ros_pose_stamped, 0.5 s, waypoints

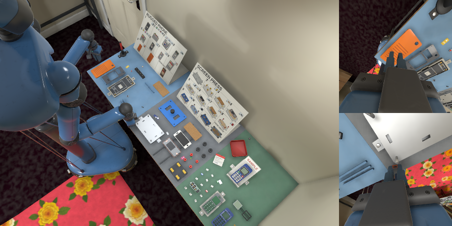R 283 -243 25, 0 0 -100, -31 -95 0, 14. L 366 275 90, 0 0 -100, 57 -82 0, 12. Base. Camera 147 -804 1407, 25 32 -92, 79 -61 0
right_pose: {position: {x: 0.2833, y: -0.2432, z: 0.0250}, orientation: {x: 0.988, y: -0.157, z: 0.001, w: 0.002}}
right_gripper: {position: 0.0136}
left_pose: {position: {x: 0.3660, y: 0.2748, z: 0.0901}, orientation: {x: 0.954, y: 0.300, z: 0.000, w: 0.001}}
left_gripper: {position: 0.0116}
base: {forward: 0.0000, left: 0.0000, turn_left: 0.000}

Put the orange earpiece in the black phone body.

right_pose: {position: {x: 0.3126, y: -0.1933, z: 0.0851}, orientation: {x: 0.987, y: -0.160, z: -0.002, w: 0.002}}
right_gripper: {position: 0.0120}
left_pose: {position: {x: 0.3660, y: 0.2742, z: 0.0904}, orientation: {x: 0.955, y: 0.297, z: 0.000, w: 0.001}}
base: {forward: -0.0001, left: 0.0000, turn_left: 0.000}
